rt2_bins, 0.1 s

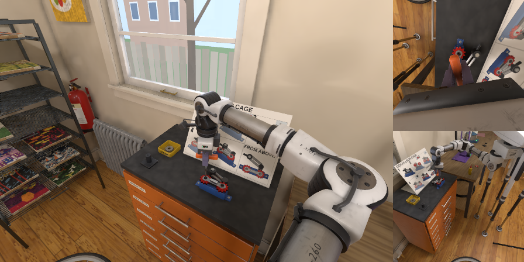R 741 -113 145, 0 0 -100, 96 -27 0, 15. Base. Head -8 33. Camera 258 -12 594, 83 -12 -55, -14 -99 0

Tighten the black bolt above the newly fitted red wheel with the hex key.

0 128 127 128 128 129 85 255 128 128 128 128 128
